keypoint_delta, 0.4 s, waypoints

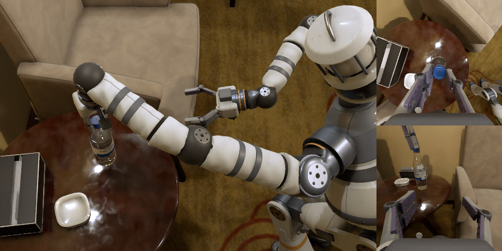R 28 1120 769, -97 22 -2, -2 0 100, 100. L -216 1007 651, -10 98 18, 87 0 49, 30. Camera 1831, 2 85 53, 100 -3 0

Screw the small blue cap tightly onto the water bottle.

R500500501501500498499500498 L489516492471500496501500488
